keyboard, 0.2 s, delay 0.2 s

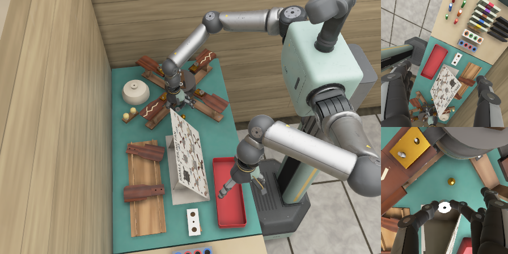R -75 1433 1082, 6 100 3, 95 -7 32, 19, tips 0 -20 144, 23 78 145, 0 17 146, -23 78 145. L 165 1066 477, 0 100 0, -89 0 -46, 126, tips 0 76 145, 23 -74 147, 0 -74 147, -23 -74 147. Base. Camera 1565, 0 83 56, 100 0 0

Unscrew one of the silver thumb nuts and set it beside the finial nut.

R> d6 f33 s6 e6 x15
